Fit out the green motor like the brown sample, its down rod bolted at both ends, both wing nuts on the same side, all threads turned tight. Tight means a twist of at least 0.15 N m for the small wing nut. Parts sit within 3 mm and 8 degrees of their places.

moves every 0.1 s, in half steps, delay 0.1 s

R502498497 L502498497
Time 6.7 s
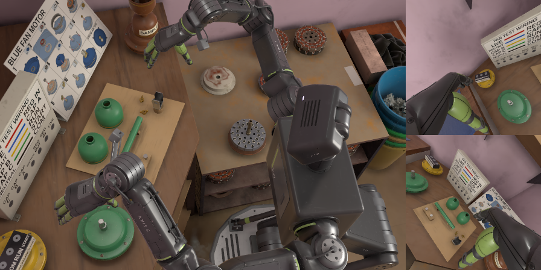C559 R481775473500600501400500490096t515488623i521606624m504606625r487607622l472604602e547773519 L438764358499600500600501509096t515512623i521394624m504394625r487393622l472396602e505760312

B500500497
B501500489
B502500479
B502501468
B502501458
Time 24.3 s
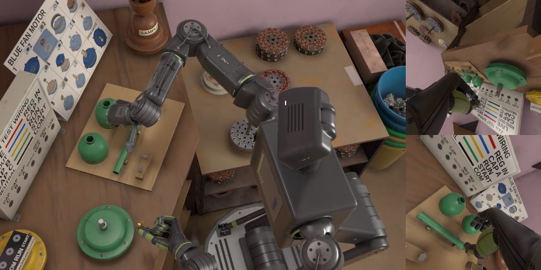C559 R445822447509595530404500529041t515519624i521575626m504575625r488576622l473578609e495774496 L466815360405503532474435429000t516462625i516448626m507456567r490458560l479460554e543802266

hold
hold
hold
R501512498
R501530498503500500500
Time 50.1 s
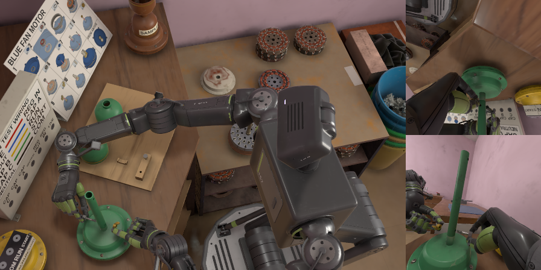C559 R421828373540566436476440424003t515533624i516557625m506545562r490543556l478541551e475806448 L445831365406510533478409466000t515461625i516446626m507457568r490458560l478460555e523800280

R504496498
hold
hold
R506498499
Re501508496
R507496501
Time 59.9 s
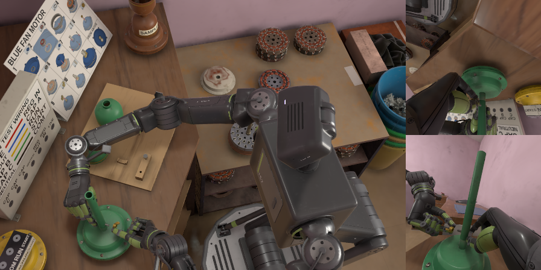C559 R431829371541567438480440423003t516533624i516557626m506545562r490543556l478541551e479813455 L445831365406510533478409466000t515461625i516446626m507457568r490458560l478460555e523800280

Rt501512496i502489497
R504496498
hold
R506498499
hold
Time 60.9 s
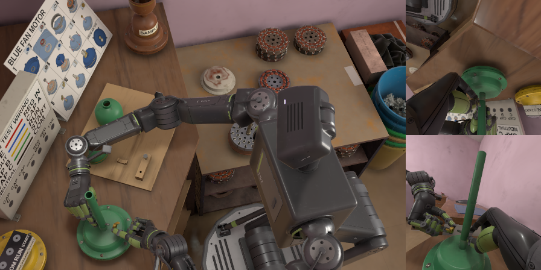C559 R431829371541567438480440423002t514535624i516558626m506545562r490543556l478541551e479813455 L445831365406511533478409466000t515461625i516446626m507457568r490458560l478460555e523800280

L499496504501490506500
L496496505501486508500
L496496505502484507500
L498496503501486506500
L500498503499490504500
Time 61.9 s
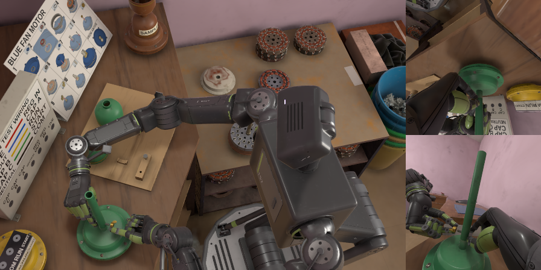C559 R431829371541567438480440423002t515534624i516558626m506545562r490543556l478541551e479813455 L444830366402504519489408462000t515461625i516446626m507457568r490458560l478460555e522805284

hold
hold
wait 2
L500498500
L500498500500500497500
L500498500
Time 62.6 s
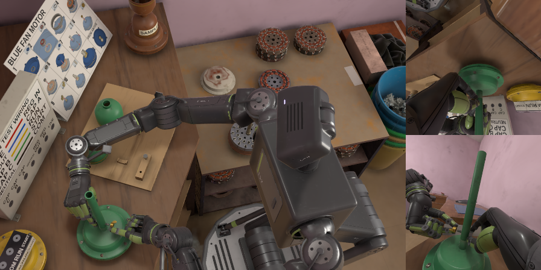C559 R431829371541567438480440423002t515534624i516558626m506545562r490543556l478541551e479813456 L444830366402504519488408462000t515461625i516446626m507457568r490458560l478460555e521805284

L500496500
L499498502
L497498500
hold
L500496500
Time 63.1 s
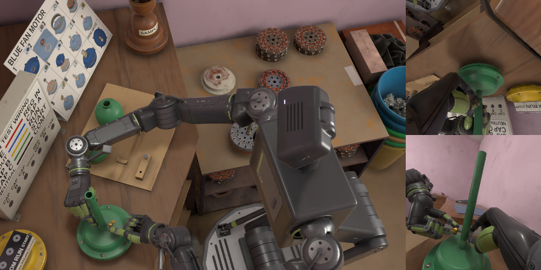C559 R431829371541567438480440423002t515534624i516558626m506545562r490543556l478541551e479813456 L443830366402505519488408463000t515461625i516446626m507457568r490458560l478460555e521805284

L497496500
L494498501
Rt504510497 L496498502
L497498500
hold
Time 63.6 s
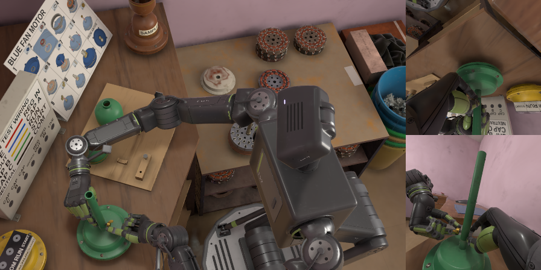C559 R431829371541567438480440423002t515534624i516558626m506545562r490543556l478541551e479813456 L441830366402505520488408463000t515461625i516446626m507457568r490458560l478460555e520805285

L500498500
hold
hold
L501496498485502503500
L501494498469502507500
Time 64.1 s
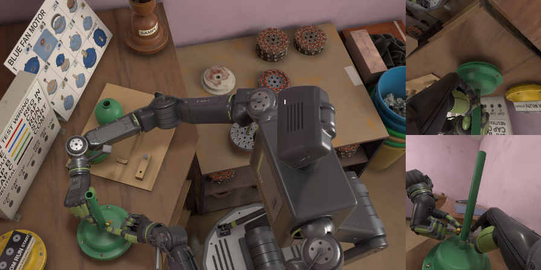C559 R431829371541567438480440423002t516534624i516558625m506545562r490543556l478541551e479813456 L441830366402505520488408464000t515461625i516446626m507457568r490458560l478460555e519804285

L502492501458500508500
L502490501447500510500
L500488503439502511500
L500488503435502513500t500492497i501505498
L502488504433500514500i501506498m500499499r500500499l500500499
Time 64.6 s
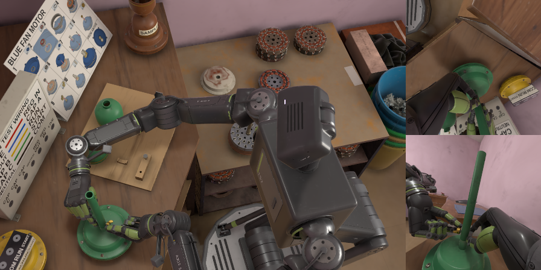C559 R431828371541567438480440423003t516533624i517557625m506545562r490543556l478541551e479813456 L441829366402506519496401511000t516460625i516446626m507457568r490458560l478460555e510794295

L502490504437500512500t500491497i501507497m500499498
L502492504461500508500r500500498l500499498
L500494503485500503500m500500498
L502496501
Lr500499499
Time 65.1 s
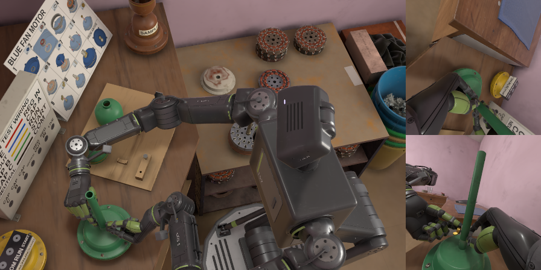C559 R431829371541567438480440423003t516533624i517557625m506545562r490543556l478541551e479813456 L441828367402505517504412547000t515460625i516446626m507456566r490458558l478459553e505790303

Rt504512496i501490497
hold
Lt501493498i501505499
Lt500498499i500501500
Lt500501500i500499500
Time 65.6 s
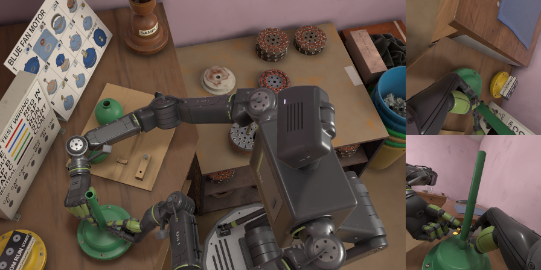C559 R431829371541567438480440423002t516533624i516557626m506545562r490543556l478541551e479813456 L441828367402505517504412546000t515461625i516446626m507456565r490457558l478459553e505790303

Lt500504500i500497500
Lt500505500i499496500
Lt500508499i499491499m500501504r500500502l501501502
Lt500504500i499489499m500500506r500502506l501501504
Lt500501500i500492497m500500506l500500503
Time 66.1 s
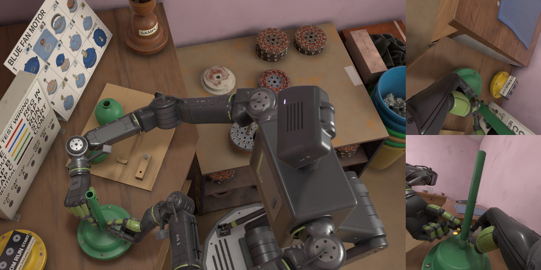C559 R431829371541567438480440423002t516534624i516558626m506545562r490543556l478541551e479813456 L441828367402505517504411546003t515467624i516441627m507456567r490458559l478460554e505790304

Li500498499m500500505r500500503l500500503
Rt502511497i502489496 Li500503500r500500502
Lr500500502l500500502
hold
L504498498500502500500r500501501l500500501
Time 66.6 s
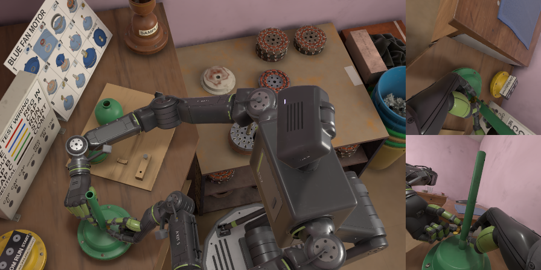C559 R431828371541567438480440423002t517534624i516558626m506545562r490543556l478541551e479813456 L441828367402505517504411546004t515467625i516439625m507456574r490459565l478460558e505790304

L504500501488514496500r500501501
L505502504476526494500
L506502505471530492500l501501501
L508500506465530493500
L505498504435524503500
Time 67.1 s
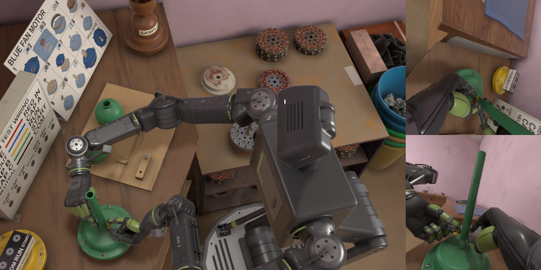C559 R431828371541567438480440423002t516534624i516557626m506545562r490543556l478541551e479813455 L442829369407514533510421560005t515467625i516439625m507456574r490460566l478460559e506784302

L503496502402516515500i500502501
R503498500 L502492504389508523500
L501492506386504526500i500502500e476510593
Re501500498 L501492506385502527500e485560565
L505496504392500525500i500504499e493570548
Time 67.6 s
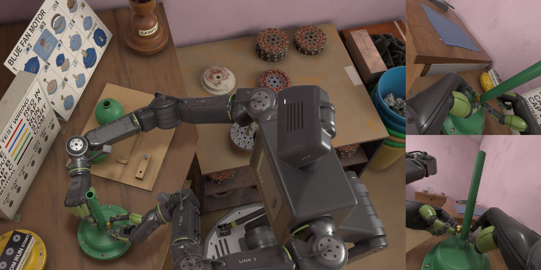C559 R431829371541567438480440423002t516533624i516557626m506545562r490543556l478541551e479813455 L442829369407528523525504597005t515467625i515438626m507456574r490460566l479461560e500782323

L506496502434498517500i500503499e498542529
L506496502i500503499
L504496501497500500500
L503498500500500500500t499498499
Li500503498
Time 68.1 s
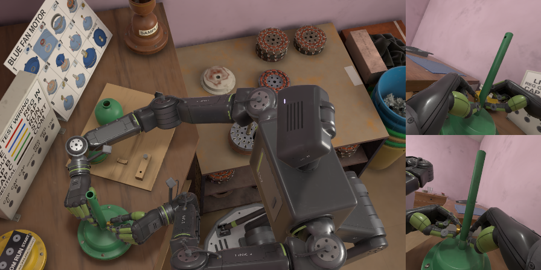C559 R431829370541567438480440423003t516533624i517557625m506545562r490543556l478541551e479813455 L442829369404526511522545587005t515468625i515439626m507456574r490460566l479461560e499787326

hold
Lt500498500
hold
Lt501494498i501505498
Lt502486495i502513496m500500497r500500497l500500498
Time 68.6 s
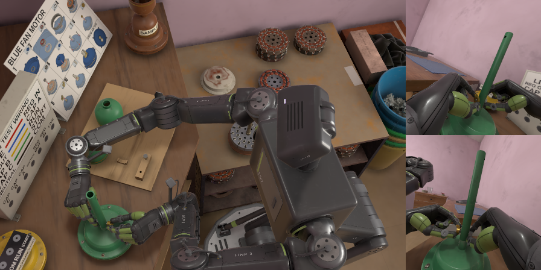C559 R431829370541567438480440423003t516533624i517557625m506545562r490543556l478541551e479813455 L442829369404525511522545587004t515467625i516439625m507456574r490460566l479461560e499787326

Lt502480493i503519493
L504496498t502482493i503518493m500500497r500500497l501500497
L508498499506498499500t502490497i502511496m500500497r500500497
L516498499517494498500t502494498i501507497m500500497r500500497l501499498e499498504
L520500498550494491500t501496499i500504499m500500497r500500497l500500498e506518466
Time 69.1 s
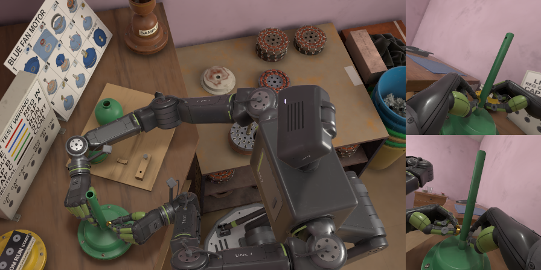C559 R431829370541567438480440423003t516533624i517557625m506545562r490543556l478541551e479813455 L443829369404526511521541589000t515459622i517445623m507456569r490460562l479461556e499787326

L518498493588496485500t500499500i500501500m500500497r500500497l500500498e513522431
L510498487607496482500t500508503i499493503m499500506r500500505l500501504e521522415
L503500492612498480500t500508502
L502500497577498486500
L504498498529500495500m500500502
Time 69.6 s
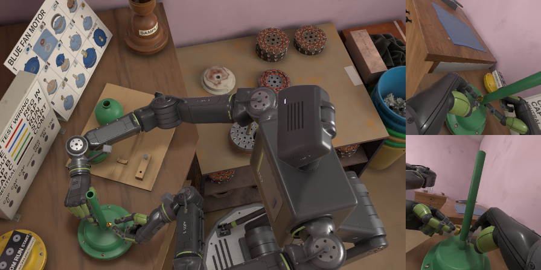C559 R431829371541567438480440423003t517533624i517557625m506545562r490543556l478541551e479813455 L445829369407524529517458589002t515465624i516441626m506456573r490460565l479461559e505795307

Ll500500501
L501498498
Rt501512496i501490497 L501498498
L502500497525496497500
L502502497569490490500
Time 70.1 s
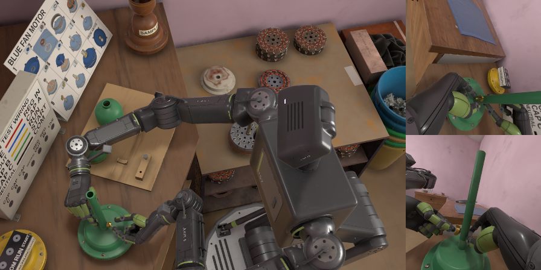C559 R431829371541567438480440423002t516533624i516557626m506545562r490543556l478541551e479813455 L446829369408522531517450585003t515466624i516440626m506456574r490460566l479461560e506796305

L502502497597484486500
L503502500605474488500
L502502504607466489500
L502502507607462486500
L504498505603460481500
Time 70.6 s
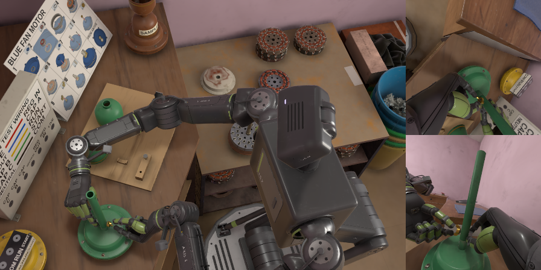C559 R431829371541567438480440423002t516534624i516557626m506545562r490543556l478541551e479813455 L445829369403507522496401512003t515466624i516440626m506456574r490460566l479461560e516814296

L504496505599456473500
L502494504597458466500e531560516
L500492503596462461500
L498492499597470459500
L500490497602480463500
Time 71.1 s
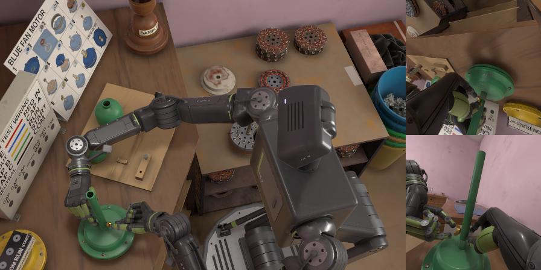C559 R431829371541567438480440423002t516534624i516557626m506545562r490543556l478541551e479813455 L445829370405530499482439423003t515466624i516440626m506456574r490460566l479461560e525829298

L501494493581488474500
L502496494539494489500
hold
hold
hold
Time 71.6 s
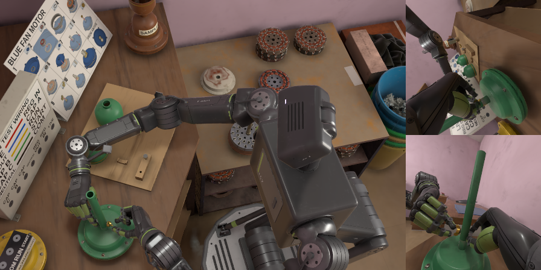C559 R431829371541567438480440423002t516534624i516557626m506545562r490543556l478541551e479813455 L445829369411544509482484403003t515466624i516440626m506456574r490460566l479461560e532835297

hold
Rt501511496i502489496 L502496501471502505500
L500494503447504510500e456466511
L492494504461502508500
L486498502479502507500
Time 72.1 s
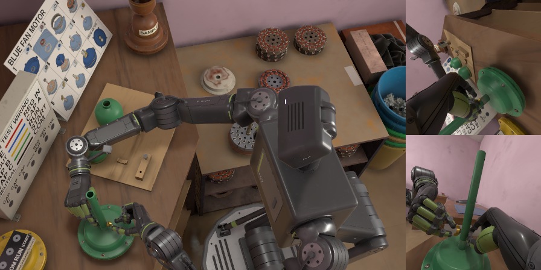C559 R431829370541567438480440423002t516533624i517557626m506545562r490543556l478541551e479813455 L445828370409541501482461410003t515466624i516440626m506456574r490460566l479461560e525830299

L489504501460512519500
L496506499426524536500
L501508498411532540500
L502506497408538537500
L502502494407542532500t498499500
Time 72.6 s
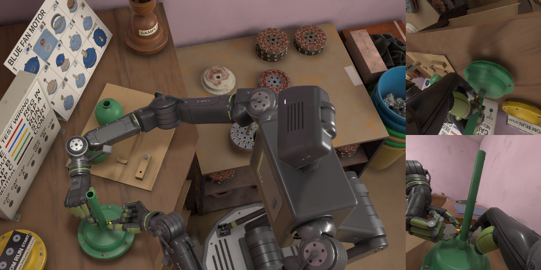C559 R431828370541567438480440423003t515533623i517557626m506545562r490543556l478541551e479813455 L442829370401515502486414451004t516467624i516440626m506456574r490460566l479461560e519820297

L503500492406544526500
L502496494404540519500i500500499e469438501
L502494494402534512500t497499500
L501492496399530510500i500501499
L501492496397528509500t498499500
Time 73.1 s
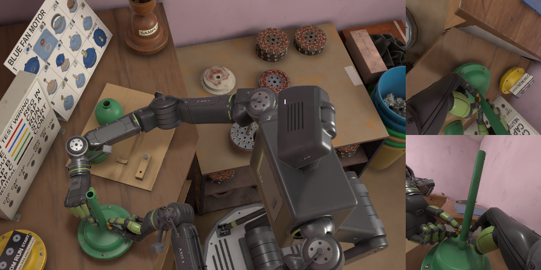C559 R431829370541567438480440423003t515533624i517557625m506545562r490543556l478541551e479813455 L442829369405510531504409542005t515467625i516439625m506456574r490460566l479461560e510802299

L501494498397518512500
L502494501395510518500i500502500
L502494504394504519500t499498499
L502496504397502519500e475476582
L503496502411500517500i500502500e487506559
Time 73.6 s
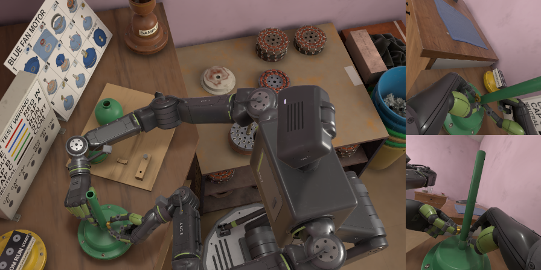C559 R431829371541567438480440423003t515533624i517557625m506545562r490543556l478541551e479813455 L442829369406526522520488597004t514467625i515439625m506456574r490460566l479461560e501789318

L504498501425500512500e494518544
L506500502434500510500e490478558
L509498502459500507500e489448563
L513496500496500502500e495458532
L516498495547498491500i500502499e505514458
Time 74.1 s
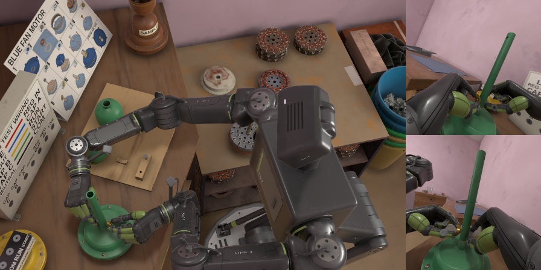C559 R431829370541567438480440423003t516533624i517557625m506545562r490543556l478541551e479813455 L443829369403525508519544588004t514466624i515439626m506456574r490460566l479461560e499784331

L516498492593498484500t501500500e516552401
L510500487613498481500
L502498491615498483500i500499500
L501500498613494481500
L503500500612490483500t500501500
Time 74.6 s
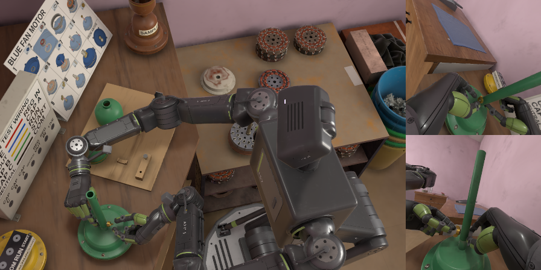C559 R431829370541567438480440423003t515533623i517557625m506545562r490543556l478541551e479813455 L445829369407523529517455588002t515466624i516441625m506456574r490460566l479461560e506797305

L503502500611480487500
L503502502610470489500
L504502505608466488500
L504502505605462485500
Rt503512497 L502498504606456478500
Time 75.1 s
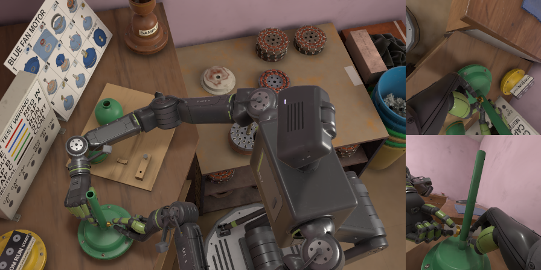C559 R431829370541567438480440423003t515533623i517557625m506545562r490543556l478541551e479813455 L445829369402506520495400504004t515467624i516440625m506456574r490460566l479461560e517815296

L501494506602454470500e532566515
L501492506599458463500
L500490503600464459500
L500488497602474460500
L498490496599484468500e552554502
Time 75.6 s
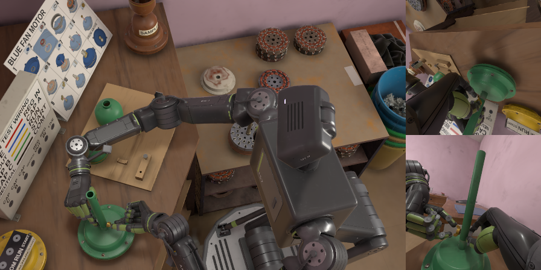C559 R431829371541567438480440423003t516533624i517557625m506545562r490543556l478541551e479813455 L445828370406533499482447417004t515467624i516440625m506456574r490460566l479461560e526831298

L491494495562492482500e534536506
L486498499514498498500
L488502506456506514500
L495506506412514528500
L500506503397522539500
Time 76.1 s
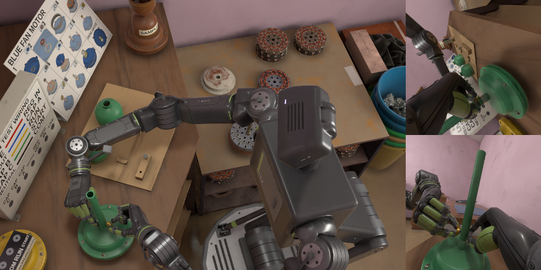C559 R431829370541567438480440423003t516533624i517557625m506545562r490543556l478541551e479813455 L442829370407538502482460410004t516468624i516440625m506456574r490460566l479461560e525829300

L503506500399532543500
L504504495400542541500t498498500
L503504492399546536500e475448486
L503500492394546526500e468440495
L502496494393542518500t497498500i499500501
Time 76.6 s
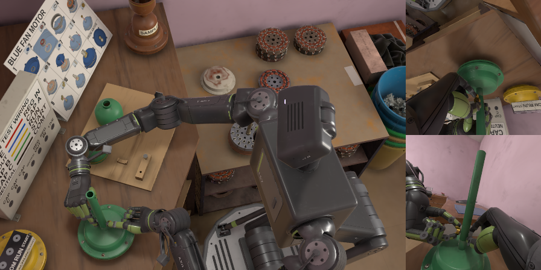C559 R431828370541567438480440423003t516533624i517557625m506545562r490543556l478541551e479813455 L442829370401506516493401489005t517468625i516440625m506456574r490460566l479461560e516814297

L501494496392538512500
L501492496390534511500
L502494497389524513500t497499499
L503494500385514517500i500502499
L503494502384508519500e462452582
